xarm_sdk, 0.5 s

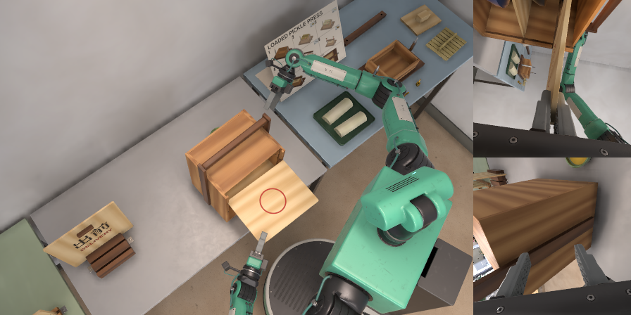R 598 -366 271, 2 77 -64, -9 -63 -77, 60. L 355 86 244, 21 -98 1, 0 1 100, 6. Base. Camera 256 446 1765, 21 -34 -92, -85 -53 1
right.set_servo_cartesian([598.0, -366.3, 271.4, -129.7, 3.5, -4.1])
right.set_gripper_position(464)
left.set_servo_cartesian([354.6, 86.4, 243.7, 89.3, 0.0, 12.0])
left.set_gripper_position(43)
base.move(0.0, 0.0, 0.0)

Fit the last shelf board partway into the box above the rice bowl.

right.set_servo_cartesian([598.1, -366.3, 271.3, -129.7, 3.5, -4.1])
left.set_servo_cartesian([367.0, 85.0, 243.9, 89.3, 0.0, 12.4])
left.set_gripper_position(0)
base.move(-0.1, -0.1, 0.0)
